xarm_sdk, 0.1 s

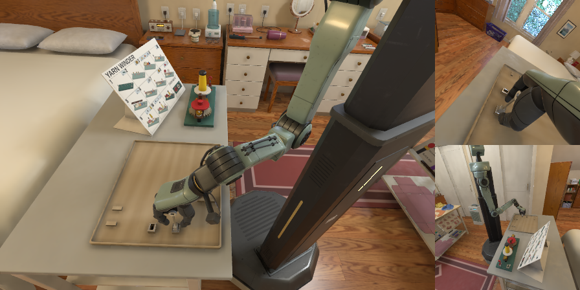R -4 490 55, -7 5 -100, 55 84 0, 16, tips 19 31 148, 20 81 150, 8 52 89, -13 49 80. Base. Camera -282 526 630, 62 -35 -70, -45 -89 5
arm.set_servo_cartesian([-4.0, 490.4, 54.9, 179.8, -4.9, 146.9])
arm.set_gripper_position(119)
arm.move_thumb(19.1, 31.4, 148.4)
arm.move_index(20.5, 81.1, 150.2)
arm.move_middle(7.5, 52.0, 89.3)
arm.move_ring(-13.3, 48.6, 79.7)
base.move(0.0, 0.0, 0.0)

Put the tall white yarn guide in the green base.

arm.set_servo_cartesian([-4.0, 490.6, 41.8, 179.8, -5.0, 147.0])
arm.set_gripper_position(117)
arm.move_thumb(19.0, 31.5, 148.4)
arm.move_index(20.6, 80.8, 150.2)
arm.move_middle(7.4, 52.1, 89.6)
arm.move_ring(-13.2, 48.6, 79.8)
base.move(0.0, -0.1, 0.0)
